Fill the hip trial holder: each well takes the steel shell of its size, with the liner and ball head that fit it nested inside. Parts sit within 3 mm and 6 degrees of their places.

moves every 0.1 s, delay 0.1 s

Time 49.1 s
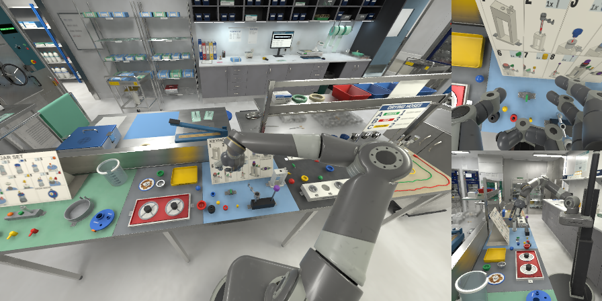C542 R506652387492593536598501519073t500451676i530558678m500547678r470475619e601570318

R446500504501492500500e464505526
R446500504501491500500e463504523
R446499503501491501500e462506521
R446499503501492501500e461507519
R446500503502492501500e460507517
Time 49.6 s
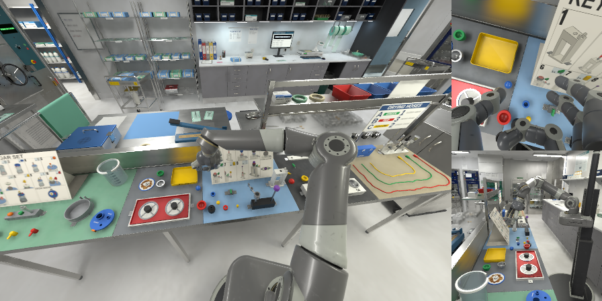C542 R476652389486593535594501535073t500451676i530558678m500547678r470475619e580573332

R446500503502492501500e459507515
R446499503501491501500e458509514
R446500503501491501500e457511512
R446502504501492501500e456512509
R447508504501492501500e456516508
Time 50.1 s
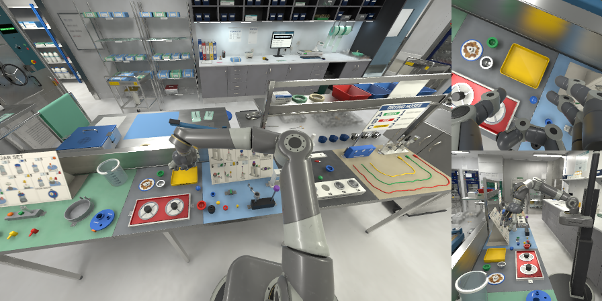C542 R448652391481592533588501548073t500451676i530558678m500547678r470475619e556578340

R448513504502492501500e457518506
R452521503502492501500e459521505
R455526503501491501500e463525504
R458533504501491501500e465529503
R462537504502492501500e467531502
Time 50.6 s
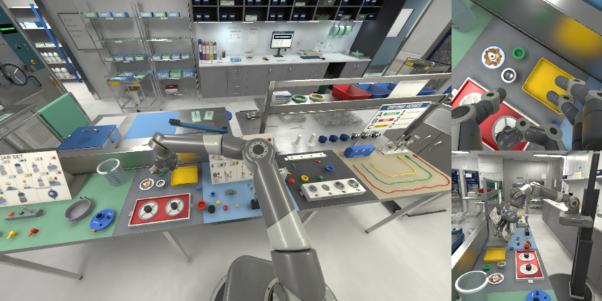C542 R418663393475592530578501563073t500451676i530558678m500547678r470475619e531588343

R467538503502493501500e471530500
R471534502501493501500e474528498
R477527502501495501500e479522497
R483520502501497501500e484516497
R491511502e492509498
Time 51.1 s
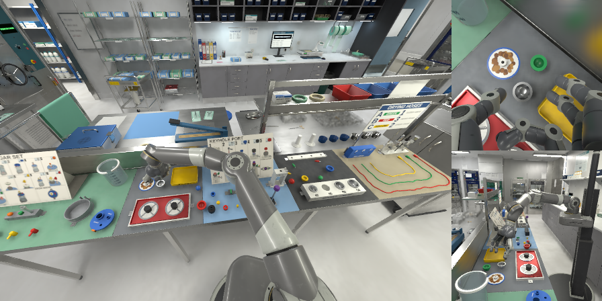C543 R401681394471592528570500572073t500451676i530558678m500547678r470475619e514603342

Re500504500
hold
hold
hold
hold
R501499499
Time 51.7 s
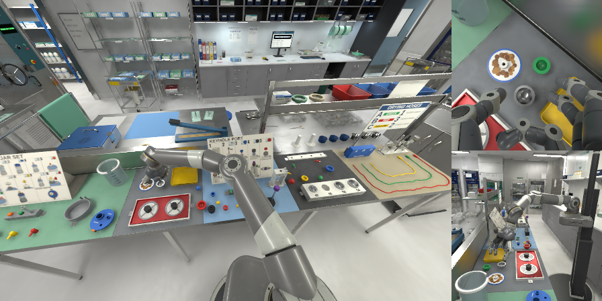C542 R399683394471591528569500572073t500451676i530558678m500547678r470475619e512606342

hold
R500499500
hold
hold
hold
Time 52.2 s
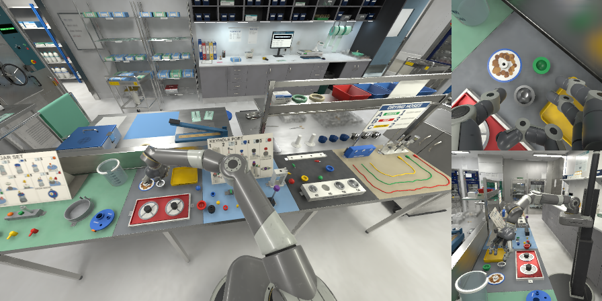C543 R399682394471591528569500572073t500451676i530558678m500547678r470475619e512606342

R501510497
R502521495
R502525496
R501524498
R501520498
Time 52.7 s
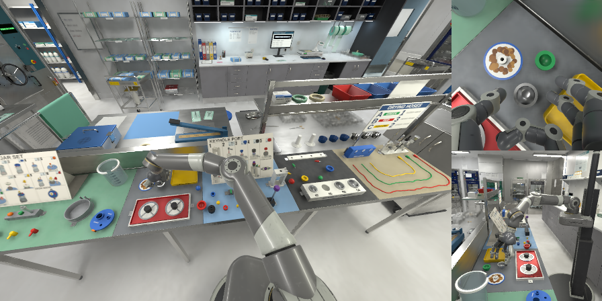C543 R400691393471591528569500572073t500451676i530558678m500547678r470475619e512608343

R500514499
R500507499e500508501
hold
R501500500
hold
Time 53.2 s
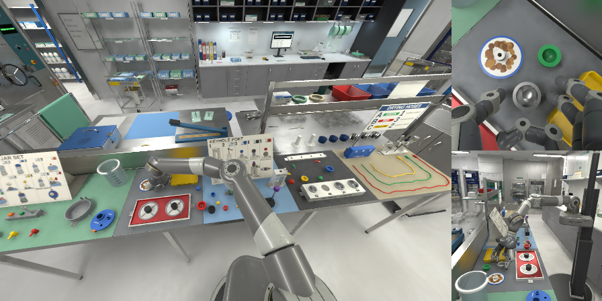C542 R400697392471591528569500572073t500451676i530558678m500547678r470475619e512613343

hold
hold
Rt500514500i500486500m500487500
hold
Rt500512500m500488500
hold
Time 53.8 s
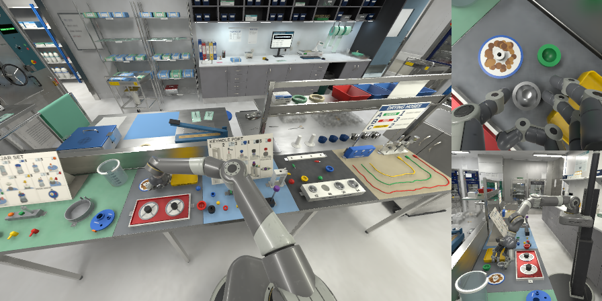C542 R400697392471591528569500572052t500461676i530547678m500536679r470475619e512613343

Rt500504500m500496499
Rt500506500m500494499
Rt500508499m500492498
Rt500510499m500490498
Rt500510498m500488497
Rt500511497m500486496
Rm500485496
hold
R500497500
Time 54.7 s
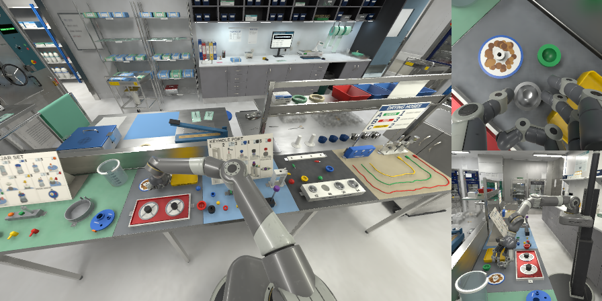C542 R400697392471591528569500572046t500465676i530545678m500535678r470475619e512613343

R500486500
R500472500
R501458500500503500500
R501450499500506500500
R501445499500508500500e498471494
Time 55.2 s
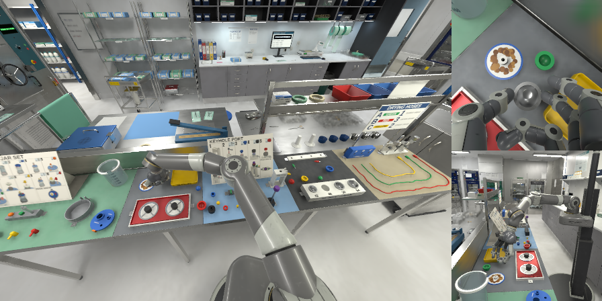C543 R400686392471591529571500571046t500466676i530545678m500535678r470475619e513607343

R504445498500508500500e501470493
R515449496500508499500e511468495
R528456493500508499500e524467498
R540469491500508500500e536471502
R549482489499509500500e545476503
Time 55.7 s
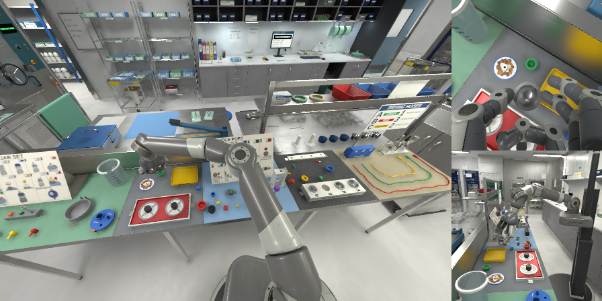C542 R405660391475591533580500561046t500466676i530545678m500535678r470475619e519588340

R553493488499508499500e547479501
R554499487499508499500e547482499
R555501487499508499500e547484497
R555501487499508500500e546486495
R554501487499508500500e545487492
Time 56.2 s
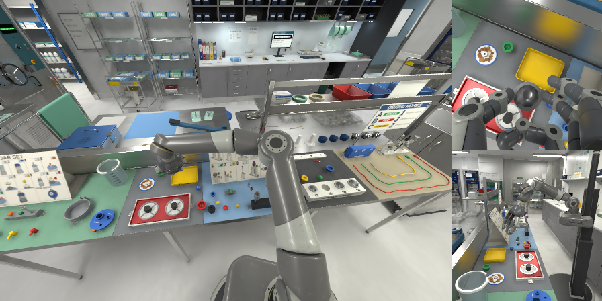C542 R435653384481591537589500546046t500466676i530545678m500535678r470475619e545577340

R554500487499508499500e543488490
R554500488499509499500e542489488
R554500489499509499500e542489485
R555501491499508499500e543491483
R556501493499508499500e543493481
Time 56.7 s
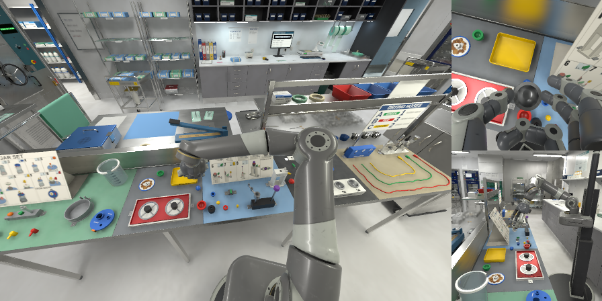C543 R465653377487591539595500531046t500466676i530545678m500535678r470475619e570570334

R556500496499508500500
R555501498499508500500
R555501500499508499500
R555500502500508499500e537499474
R555500503500509499500e537501473
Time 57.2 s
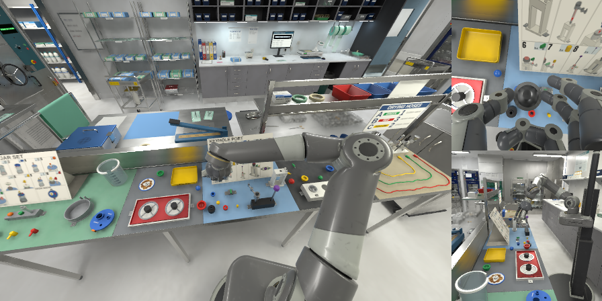C542 R495653375493591540599501517046t500466676i530545678m500535678r470475619e593567321

R556500504499509500500e534501471
R555500504499508500500e532500469
R555500503500508499500e529501468
R554500503500508499500e526502468
R554500503500509499500e524502468
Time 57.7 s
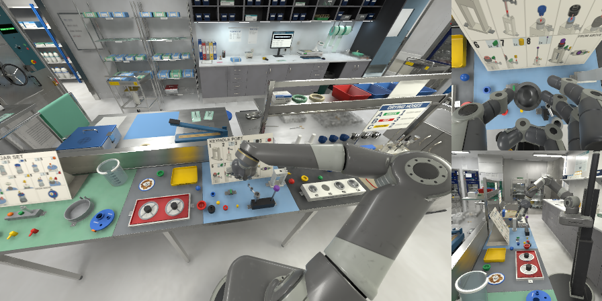C542 R526653377499591541600501501046t500466676i530545678m500535678r470475619e612568304

R555500504500509499500
R555500504500508500500
R555500503500508500500
R555500503500509499500e515503471
R554500503500509499500e513504473
